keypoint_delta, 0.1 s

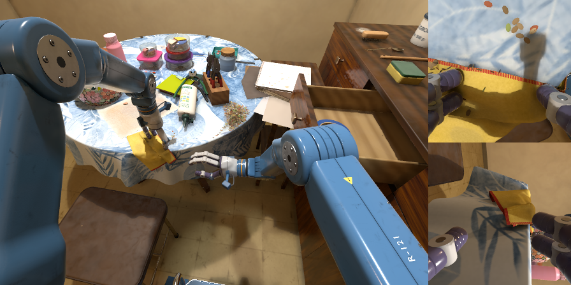R -64 591 416, -97 17 15, -17 -98 3, 59, tips 0 -39 145, 12 37 147, -12 37 147. L -206 543 502, 0 100 3, 72 2 -70, 68, tips 0 43 146, 12 -42 146, -12 -42 146. Head 9 47. Camera 1320, 0 74 67, 100 0 0

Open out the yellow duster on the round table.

R500501501500504500499495500t500499500i500500500m500500500 L500506500503500497496501503t500500500i500500500m500501501 E499500
